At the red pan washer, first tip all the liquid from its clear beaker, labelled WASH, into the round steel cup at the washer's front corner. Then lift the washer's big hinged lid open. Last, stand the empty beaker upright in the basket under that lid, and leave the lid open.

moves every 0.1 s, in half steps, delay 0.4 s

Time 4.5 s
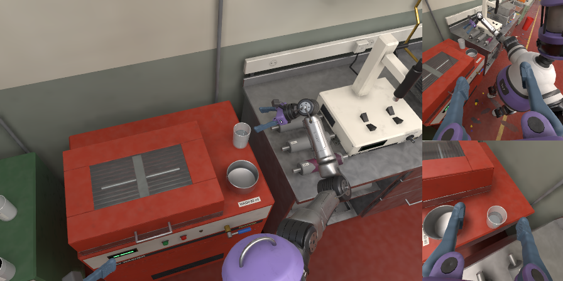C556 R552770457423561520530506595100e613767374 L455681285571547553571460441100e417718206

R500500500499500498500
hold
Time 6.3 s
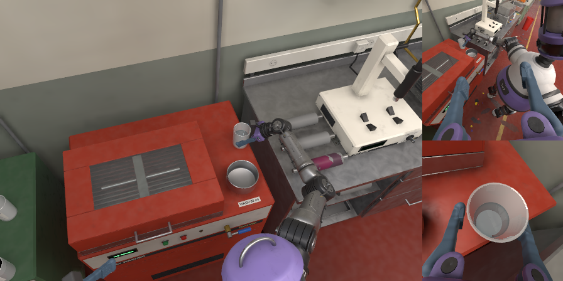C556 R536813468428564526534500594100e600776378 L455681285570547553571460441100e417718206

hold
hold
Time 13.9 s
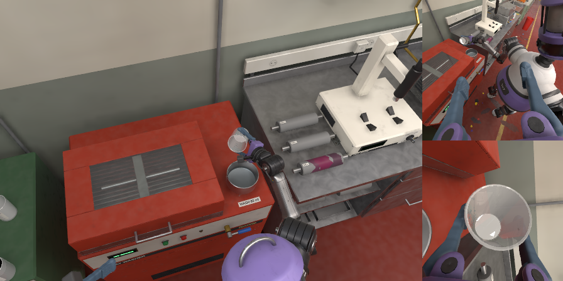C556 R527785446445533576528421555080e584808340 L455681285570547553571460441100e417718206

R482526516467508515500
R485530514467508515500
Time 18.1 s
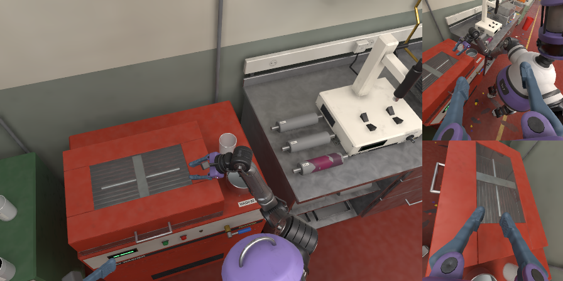C556 R478765389420560509492476597031e562800366 L455681285571547553571460441100e417718206

R445528407e469518465
R451536408e477522455
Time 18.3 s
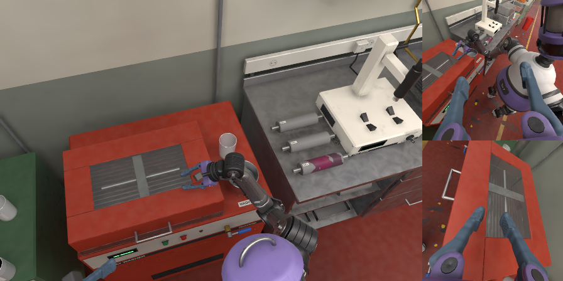C556 R471766379420560501480472594031e558800366 L455681285571547553571460441100e417718206

R463550413e495528447
R475566421e520530441
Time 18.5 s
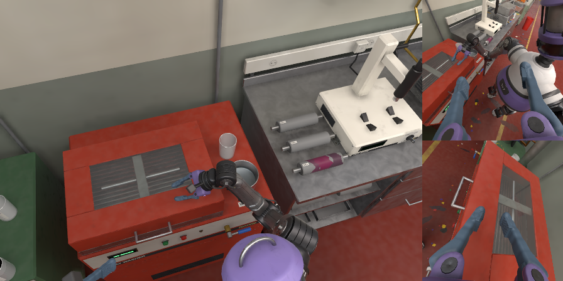C556 R467768371420561497474470592031e556801365 L455681285571547553571460441100e417718206

R489572436e543528443
R503570458e556520454
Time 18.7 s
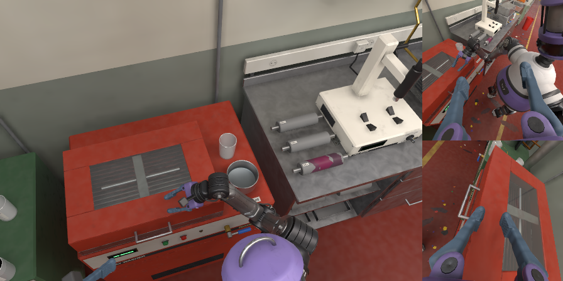C556 R461771361421561497474470592031e552802362 L455681285571547553571460441100e417718206

R508552479e548512471
R505524492e523506488
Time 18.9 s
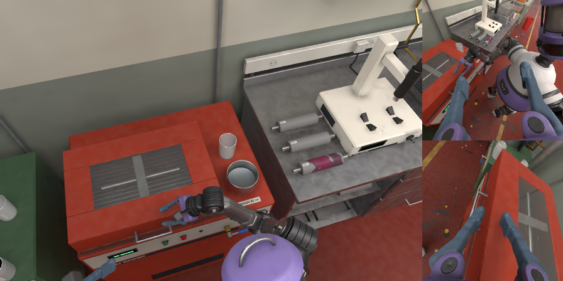C556 R457777351421561497474470592031e551805356 L455681285571547553571460441100e417718206

hold
hold
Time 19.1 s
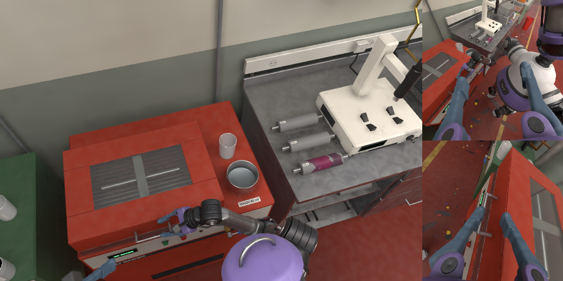C556 R456787344420561497474470592031e559809347 L455681285571547553571460441100e417718206

hold
R490522504500500500497
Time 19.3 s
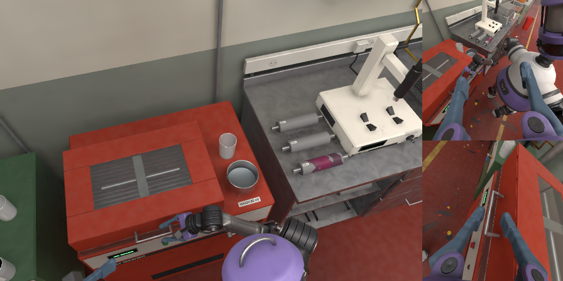C556 R457790343420561497474470592031e561810346 L455681285571547553571460441100e417718206

R481544507
R477552509
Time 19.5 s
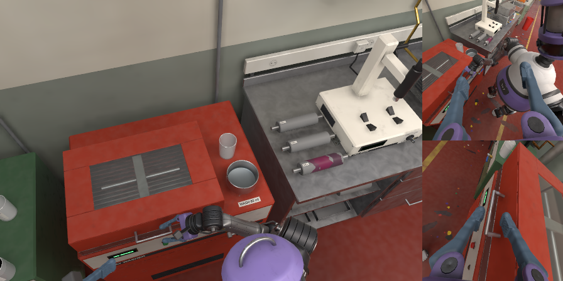C556 R457790343420560497474470592031e562810346 L455681285571547553571460441100e417718206

R477550509
R481544507
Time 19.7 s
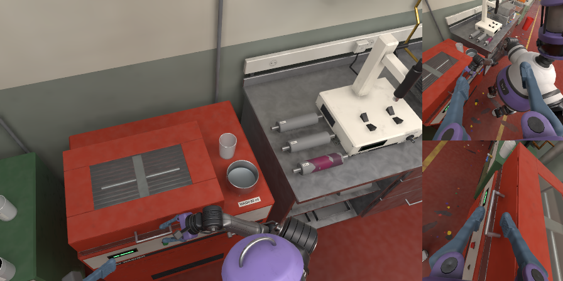C556 R457791343420560497474470592031e561810346 L455681285571547553571460441100e417718206

R484534505
R492518502
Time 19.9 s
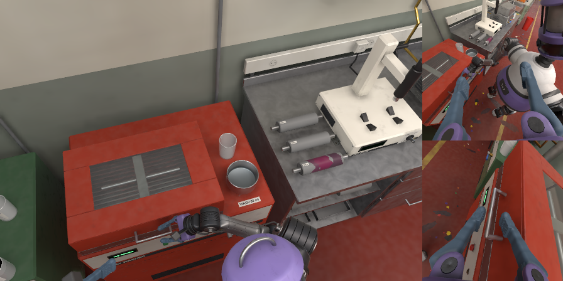C556 R454796344420560497474470592028e563810345 L455681285571547553571460441100e417718206

R498506501
hold
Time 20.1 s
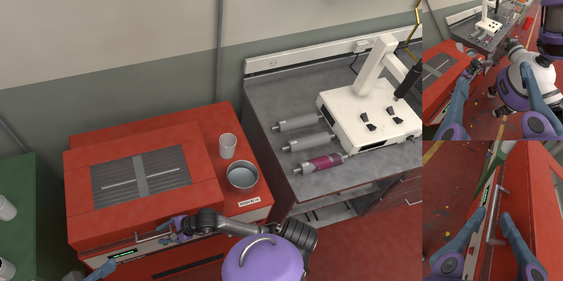C556 R452802345420561496473470592028e564810344 L455681285571547553571460441100e417718206

R500500500500498500471
hold
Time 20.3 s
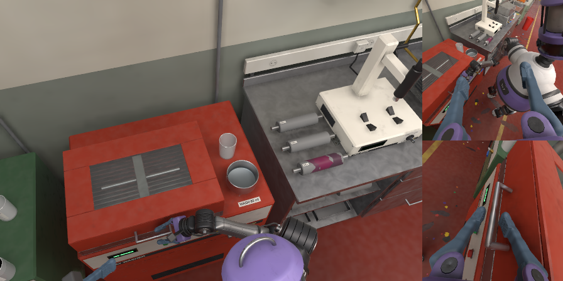C556 R450805346420560496473470592028e564810344 L455681285571547553571460441100e417718206

hold
hold
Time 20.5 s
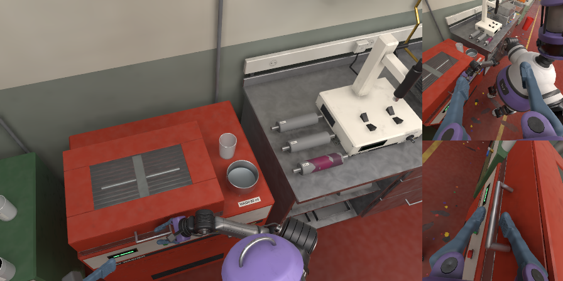C556 R450805346420560496474470592028e565810344 L455681285571547553571460441100e417718206

hold
hold
